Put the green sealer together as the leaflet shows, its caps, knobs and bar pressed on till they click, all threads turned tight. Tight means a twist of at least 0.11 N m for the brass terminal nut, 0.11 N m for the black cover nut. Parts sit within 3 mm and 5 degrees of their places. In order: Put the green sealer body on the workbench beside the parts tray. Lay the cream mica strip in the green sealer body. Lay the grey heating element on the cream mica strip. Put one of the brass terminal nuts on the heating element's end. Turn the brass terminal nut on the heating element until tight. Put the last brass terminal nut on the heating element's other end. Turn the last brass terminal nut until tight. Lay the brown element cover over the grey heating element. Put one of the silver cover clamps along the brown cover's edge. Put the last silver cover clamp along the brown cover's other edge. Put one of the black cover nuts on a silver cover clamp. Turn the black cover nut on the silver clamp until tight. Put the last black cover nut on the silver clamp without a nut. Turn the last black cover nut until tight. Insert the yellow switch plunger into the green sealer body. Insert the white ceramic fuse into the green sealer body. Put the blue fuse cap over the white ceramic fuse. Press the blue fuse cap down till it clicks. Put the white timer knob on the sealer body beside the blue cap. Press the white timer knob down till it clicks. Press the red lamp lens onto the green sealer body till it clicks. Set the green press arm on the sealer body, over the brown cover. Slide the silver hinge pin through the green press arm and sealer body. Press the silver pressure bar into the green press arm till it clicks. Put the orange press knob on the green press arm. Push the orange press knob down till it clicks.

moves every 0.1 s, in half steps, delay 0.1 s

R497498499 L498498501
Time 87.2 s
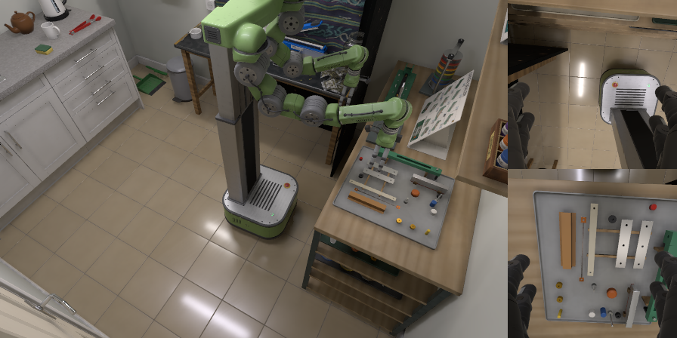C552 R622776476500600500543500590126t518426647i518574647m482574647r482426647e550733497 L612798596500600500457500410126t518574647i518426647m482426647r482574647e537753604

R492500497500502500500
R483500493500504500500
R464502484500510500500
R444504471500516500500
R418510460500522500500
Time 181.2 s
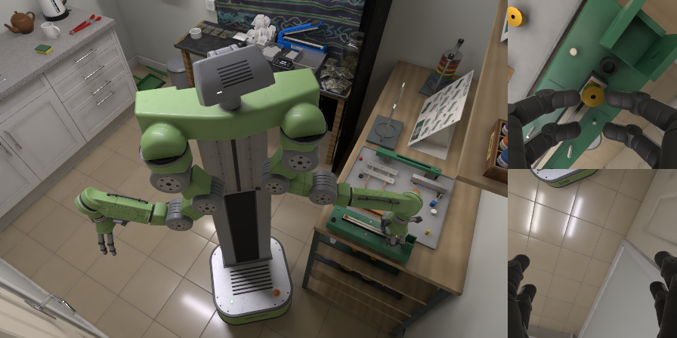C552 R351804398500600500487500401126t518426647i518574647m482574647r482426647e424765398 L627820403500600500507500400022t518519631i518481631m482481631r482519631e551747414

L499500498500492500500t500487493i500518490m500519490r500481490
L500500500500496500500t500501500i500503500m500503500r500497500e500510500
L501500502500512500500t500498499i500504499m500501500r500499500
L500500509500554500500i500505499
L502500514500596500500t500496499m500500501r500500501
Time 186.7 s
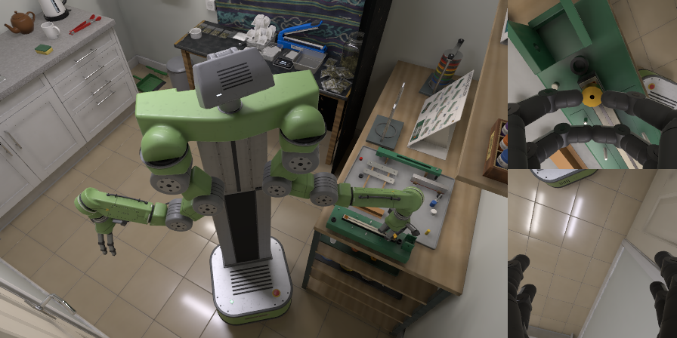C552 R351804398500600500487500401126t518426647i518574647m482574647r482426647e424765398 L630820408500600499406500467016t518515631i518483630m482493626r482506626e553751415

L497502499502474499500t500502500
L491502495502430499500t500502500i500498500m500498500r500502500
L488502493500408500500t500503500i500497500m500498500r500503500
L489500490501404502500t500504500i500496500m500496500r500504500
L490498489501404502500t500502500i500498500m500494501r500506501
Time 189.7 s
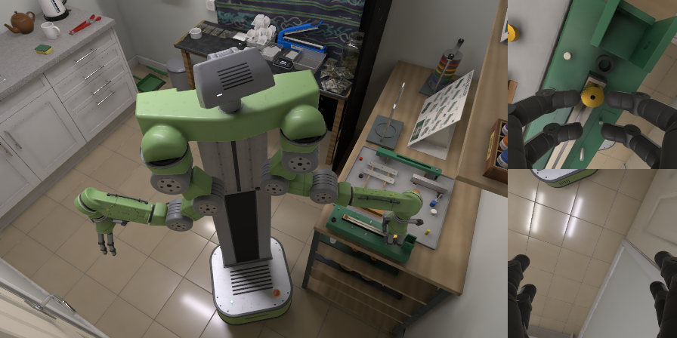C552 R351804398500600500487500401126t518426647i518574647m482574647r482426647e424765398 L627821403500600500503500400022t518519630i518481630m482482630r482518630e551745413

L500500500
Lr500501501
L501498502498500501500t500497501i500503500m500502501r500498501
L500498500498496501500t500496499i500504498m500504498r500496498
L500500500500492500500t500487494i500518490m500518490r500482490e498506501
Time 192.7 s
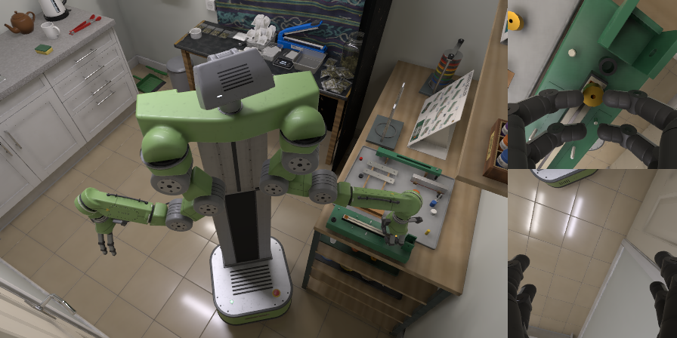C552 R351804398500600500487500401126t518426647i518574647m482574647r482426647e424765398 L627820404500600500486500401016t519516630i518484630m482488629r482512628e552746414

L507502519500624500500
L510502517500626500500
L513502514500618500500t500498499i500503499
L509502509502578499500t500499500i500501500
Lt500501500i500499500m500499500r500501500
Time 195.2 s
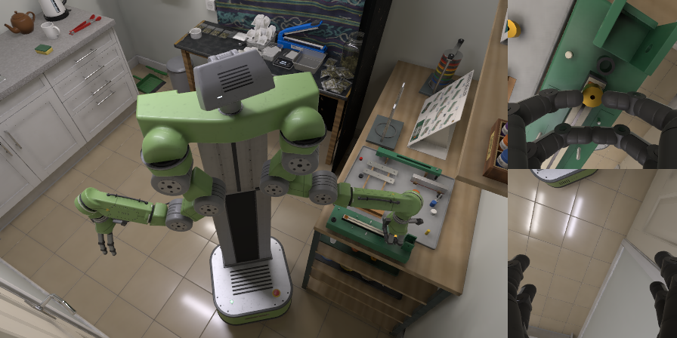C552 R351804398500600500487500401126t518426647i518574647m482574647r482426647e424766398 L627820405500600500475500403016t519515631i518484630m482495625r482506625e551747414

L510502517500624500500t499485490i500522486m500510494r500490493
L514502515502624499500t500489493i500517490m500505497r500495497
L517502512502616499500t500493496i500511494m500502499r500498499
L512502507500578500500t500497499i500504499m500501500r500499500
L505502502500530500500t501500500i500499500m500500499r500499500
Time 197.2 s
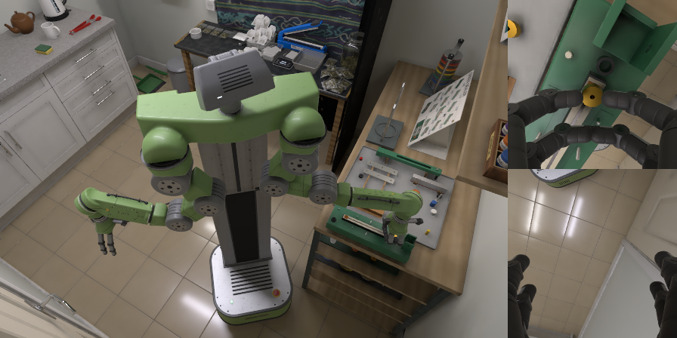C552 R351804398500600500487500401126t518426647i518574647m482574647r482426647e424766398 L627820405500600500465500406016t519515630i518483631m482494626r482506626e551747414

L510502517500624500500t500490495i500514492m500505498r500496498
L514502515500624500500t500493496i500511494m500502499r500499500
L515502513502618499500t500495498i500507497m500501500r500500501
L512502507502580499500t500498499i500502499m500501500r500499500
L506502504500530500500t500501500i500499500m500500499r500500499
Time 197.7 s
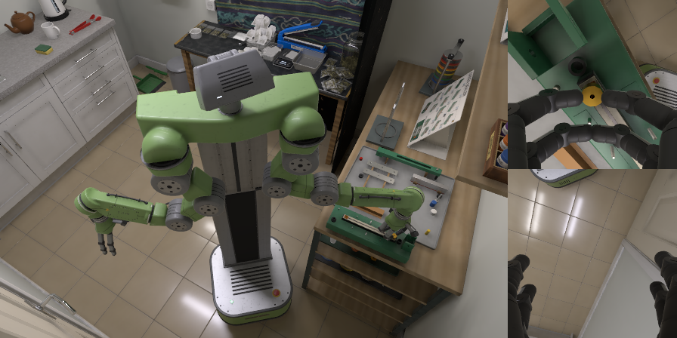C552 R351804398500600500487500401126t518426647i518574647m482574647r482426647e424766398 L630820408500600500405500467016t519515630i518484631m482494627r482507627e553750414

L497502499500472500500i500498500m500499499r500500499
L490502498500430500500t500502500i500497500m500498499r500501499
L488502493500410500500t500503500i500497500m500498500r500502500
L489502490501404502500t500505500i500496500m500496500r500504500
L492500488501406502500t500503500i500498500m500495501r500505501
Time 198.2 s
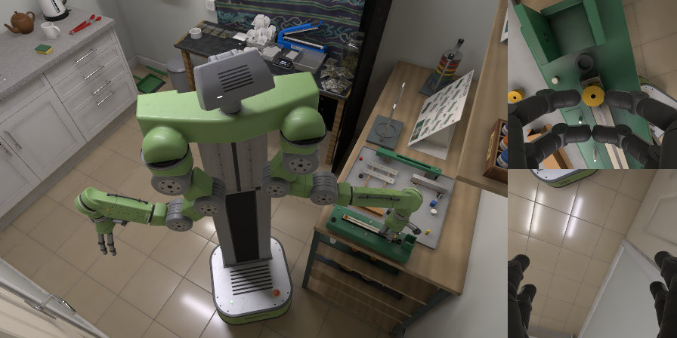C552 R351804398500600500487500401126t518426647i518574647m482574647r482426647e424766398 L628821407500600500436500423023t519519630i518480631m482491627r482509626e552748414

L494500487500406500500t500501500i500501500m500493502r500508502
L496498487500406500500t500499500m500493503r500507503
L496498487500412500500t500498500m500494503r500506503
L498498492500444500500
L499500498500478500500
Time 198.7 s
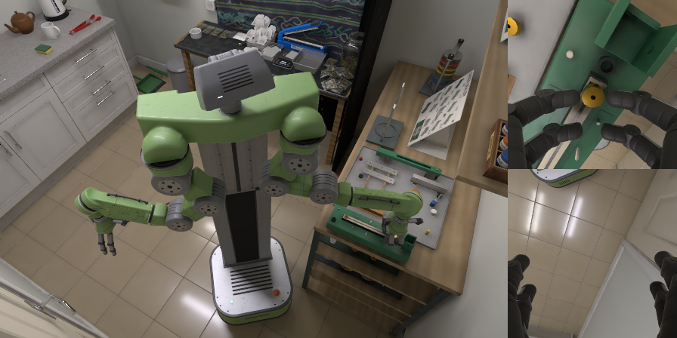C552 R351804398500600500487500401126t518426647i518574647m482574647r482426647e424766398 L627821403500600500506500400022t519519630i518481631m482482630r482518630e552746413

Lr500501501
hold
L500498500500500500500t500496500i500503500m500502500r500498500
L499498498500496500500t500496499i500504498m500504498r500496498e498508501
L499498498500492500500t500488493i500518490m500518490r500482490
L500500500500496500500t500488493i500518489m500518489r500482489
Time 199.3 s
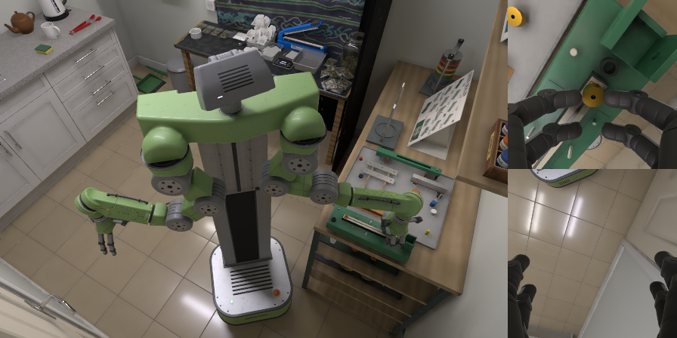C552 R351804398500600500487500401126t518426647i518574647m482574647r482426647e424766398 L627821403500600500509500400016t519516630i518484630m482484629r482516629e552747413

L501500502500512500500i500516492m500513494r500487494
L503500510499554498500t499488494i500517491m500507498
L503500516499596498500i500518490m500507498r500493497
L507502519500618500500t500487493i500519490m500508497r500492496
L509502518501624502500t500488493i500518490m500507497
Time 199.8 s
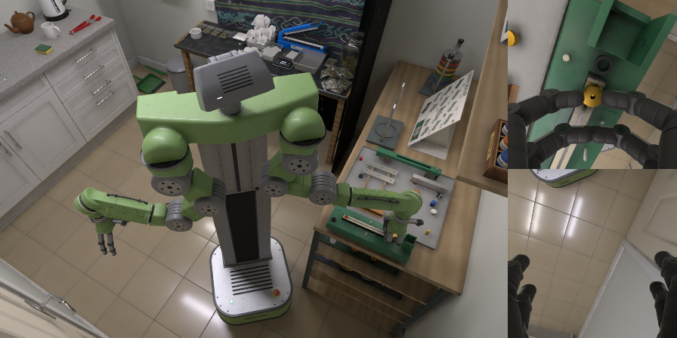C552 R351804398500600500487500401126t518426647i518574647m482574647r482426647e424766398 L627820405501600500455500411014t518515630i518484630m482494625r482506626e551748414

L511502514500624500500t500491495i500513493m500502499r500497498
L514504511500616500500t500494497i500509496m500501500r500499500
L511504508500578500500t500498499i500503499
L504504505502530499500t500501500i500499500m500500499r500500499
L496504500502472499500t500501500m500499500r500501500
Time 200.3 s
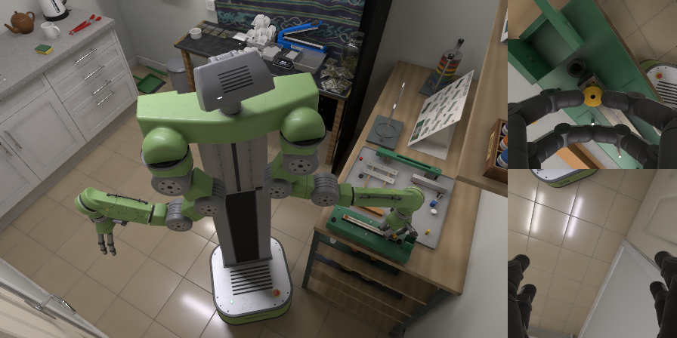C552 R351804398500600500487500401126t518426647i518574647m482574647r482426647e424766398 L630820408500600499405500469014t518515631i518485630m482494626r482507627e554751415

L489502496501430502500t500502500i500497500m500498499r500502499
L488502493499408503500t500503500i500497500m500498500r500502500
L489502490500404500500t500505500i500495500m500496500r500504500
L492500488500404500500i500497500
L492500488500406500500t500501500i500500501m500494501r500505501
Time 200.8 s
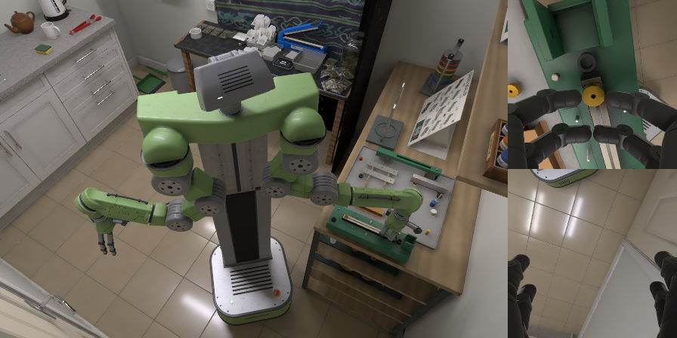C552 R351804398500600500487500401126t518426647i518574647m482574647r482426647e424766398 L628821406500600500443500418023t518520630i518481630m482491626r482510626e552748414

L496498487500406500500i500501500m500494503r500506503
L496498487500412500500t500493500i500502500m500497504r500502504
L497498490500438500500i500505500
L500500496500470500500m500501502
L500500500500494500500t500497498i500505497m500503498r500496498
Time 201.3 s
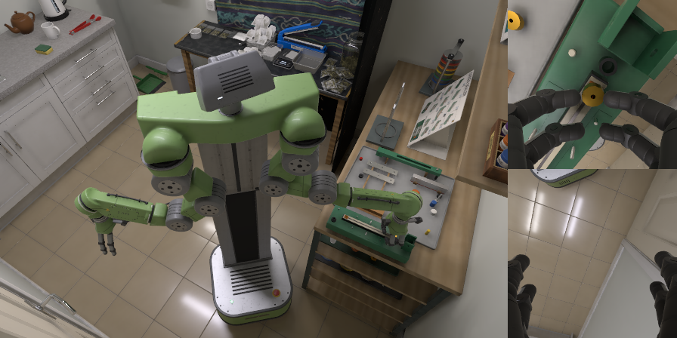C552 R351804398500600500487500401126t518426647i518574647m482574647r482426647e424766398 L627821403501600500510500401016t518516631i518483631m482485630r482514630e551746413

L500502504498512501500i500504497m500503498r500497498
L501502511500554500500t500496498i500505497m500504498r500496498
L503500516500596500500
L506500517500620500500t500495498m500503499r500497499
L510502517500624500500t500494498i500506498
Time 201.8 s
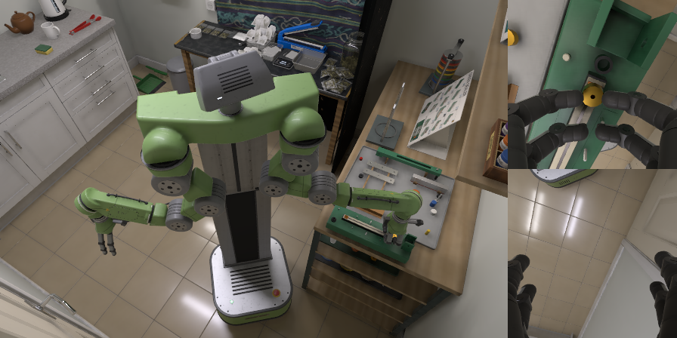C552 R351804398500600500487500401126t518426647i518574647m482574647r482426647e424766398 L627820405500600499465500406016t518516630i518484630m482490628r482510628e551748414

L513502514502624499500i500507497m500503499r500497498
L514502511502616499500i500506498r500498499
L511502508500578500500t500498499i500502499m500501500r500500501
L506502504500530500500t500501500i500500499m500498501r500502501
L497502499500474500500t500502500i500499500m500496501r500503501
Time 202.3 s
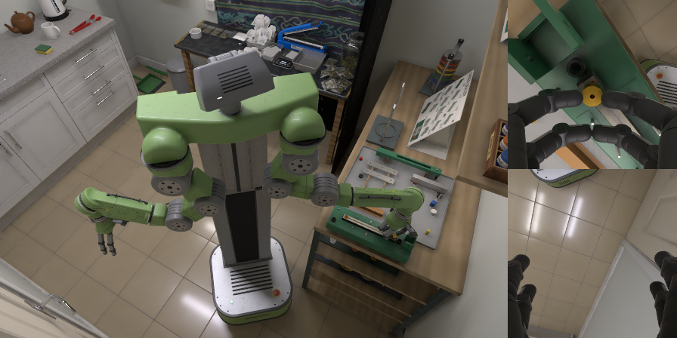C552 R351804398500600500487500401126t518426647i518574647m482574647r482426647e424766398 L630820408500600499405500469016t518515631i518484630m482492627r482508628e554751415

L489502496500430500500t500503500i500497500m500496500r500504500
L488500493501408502500t500503500i500496500m500496500r500504500
L489498490501404502500i500498500m500497500
L492498488500406500500i500500501m500495501r500505501
L492500488500406500500m500495502r500505502
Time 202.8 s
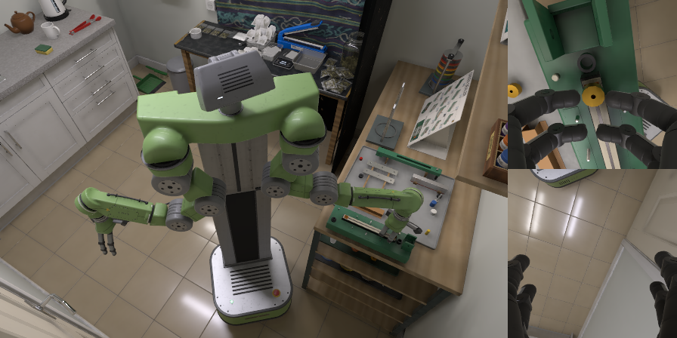C552 R351804398500600500487500401126t518426647i518574647m482574647r482426647e424766398 L628821406500600500443500418023t518519630i518481630m482487628r482513628e552748414

L494500487500406500500m500495502r500505502
L498498486500412500500m500497502
L497500490500444500500r500502501
L500500496500478500500m500499501
L500500500
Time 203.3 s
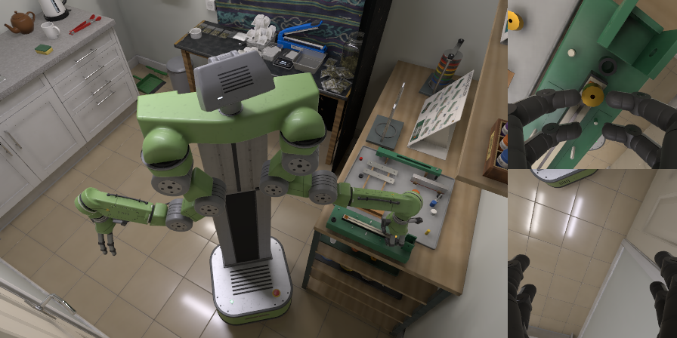C552 R351804398500600500487500401126t518426647i518574647m482574647r482426647e424766398 L627821403500600500506500400022t518520630i518481631m482482630r482518630e551746414

hold
L499498503500500500500t500497500i500503500m500503500r500498500
L500500500500494500500t500497499i500505498m500505498r500496498
L500500500500492500500t500487494i500518490m500518490r500482490
L500500500500498500500t500501500i500500501m500502500r500497500
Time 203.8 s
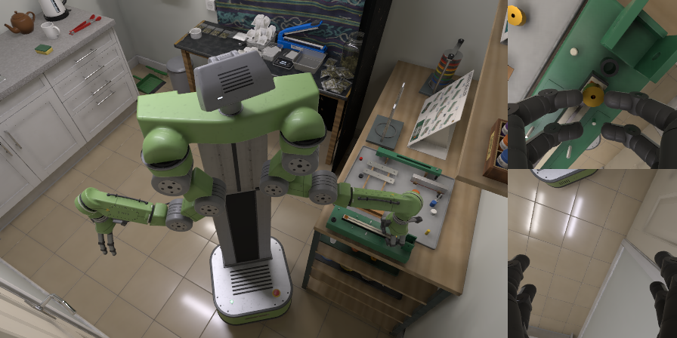C552 R351804398500600500487500401126t518426647i518574647m482574647r482426647e424766398 L627821403500600500510500401017t518517630i518484630m482488628r482513628e552746413

L499500503500512500500t501498499i500505498m500501500r500499500
L500500509500554500500r500504503
L502500514500596500500t500496499i500506498m500501500r500500501
L506500517500618500500t500496499i500507498m500502500r500498500
L508502516500622500500t500495499i500507498m500503499r500497499
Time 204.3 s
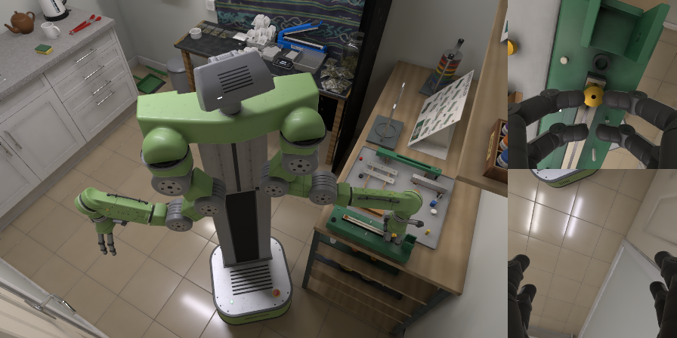C552 R351804398500600500487500401126t518426647i518574647m482574647r482426647e424766398 L627820406500600500455500411015t518516630i518485630m482490628r482511628e552748414

L511502514500624500500t500494498i500509497m500504499r500496499
L514502511500616500500t500495498i500507497m500503499r500498499
L510502506500578500500t500499499i500503499m500499500r500501500
Lt500501500i500499500m500497501r500503501
L495504498500474500500t500502500m500496501r500504501
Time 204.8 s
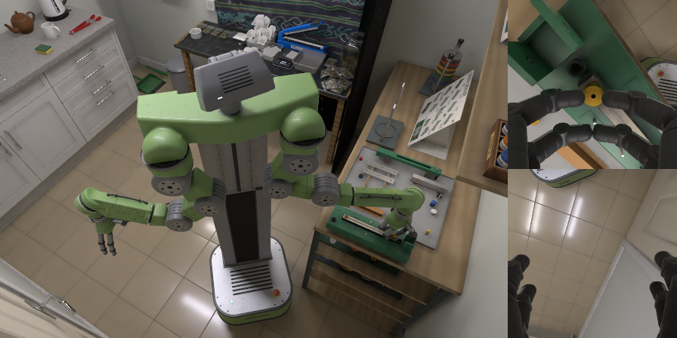C552 R351804398500600500487500401126t518426647i518574647m482574647r482426647e424766398 L630820408500600499405500469015t519516630i518485630m482492628r482509628e554751415

L489502496500430500500t500503500i500497500m500496501r500504501
L488502493501408502500t500503500i500497500m500496500r500504500
L489500490501406502500t500503500i500497500r500503500
L489498487500406500500m500498500
L492498488500406500500t499500500i500499500m500496501r500503501
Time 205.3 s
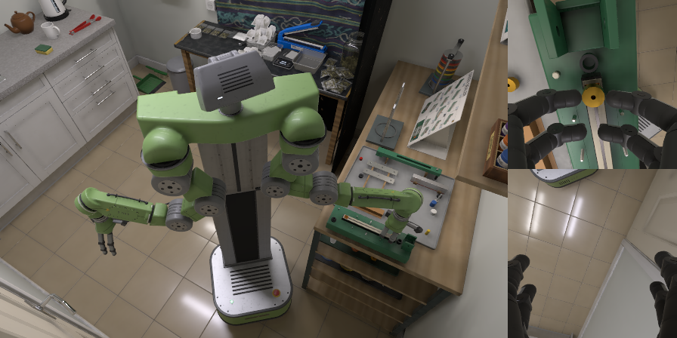C552 R351804398500600500487500401126t518426647i518574647m482574647r482426647e424766398 L627821406500600500450500413023t519520630i518481630m482487628r482514628e552748414

L494500487500406500500t500499500m500496502r500504501
L498498487500410500500t500495500i500503500m500500502r500499502
L499500489500438500500t500495499i500504498m500502500r500498500
L500500496500470500500t500488494i500517490m500516491r500484491
L500500500500494500500t500488494i500517490m500516490r500483490
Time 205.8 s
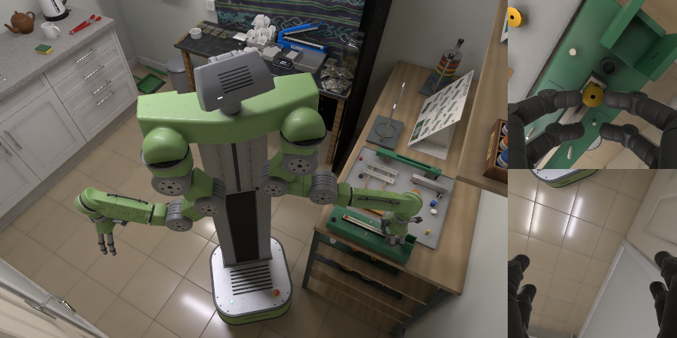C552 R351804398500600500487500401126t518426647i518574647m482574647r482426647e424766398 L627821403500600500511500401016t518516630i518484629m482492626r482508625e551746414

L499500503500512500500t500489495i500515493m500512494r500488494
L500500509500554500500i500516492m500507498r500493498
L502500517500596500500t500488494i500517491m500508497r500493497
L507502519500620500500t500488493i500518490m500508496r500492496
L509502518500624500500t500490494i500516492m500506497r500494497
